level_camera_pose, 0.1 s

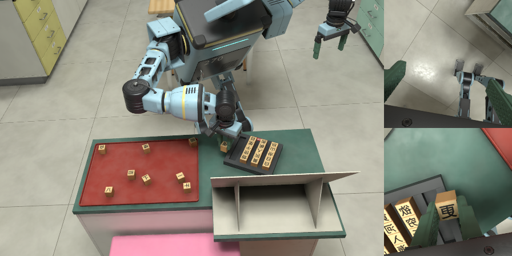R 50 965 866, -2 100 1, -86 -2 51, 25. L 481 774 1160, 0 100 0, -92 0 -40, 110. Base. Camera 1056, -6 71 71, 100 8 0
R512741466498600501414498551025 L620694540500600500408500460110 B500500500

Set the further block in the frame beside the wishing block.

R519743465499600500411499545000 L620693540
